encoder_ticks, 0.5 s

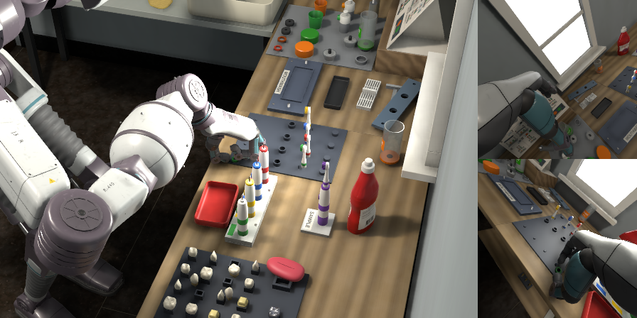R joints 107 21 -100 125 32 -73 72, 510 177 -1, -1 0 -100, 76 65 -1, 13, tips 24 34 133, 26 82 134, 9 54 93. L joints 20 66 56 113 77 -97 3, 513 652 318, 0 0 -100, -100 0 0, 119, tips 21 13 152, 30 -130 154, 6 -130 154. Torso joints 290. Camera 1278 -934 1269, -41 60 -68, 83 55 -2
3270,2282,912,3470,2414,1217,2869,13,24,34,133,26,82,134,9,54,93,2279,2794,2684,3338,2923,949,2079,119,21,13,152,30,-130,154,6,-130,154,290

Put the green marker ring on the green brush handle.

3271,2283,913,3472,2417,1216,2868,6,24,40,133,27,76,135,9,54,92,2279,2794,2684,3338,2923,949,2079,119,21,13,152,30,-130,154,6,-130,154,290
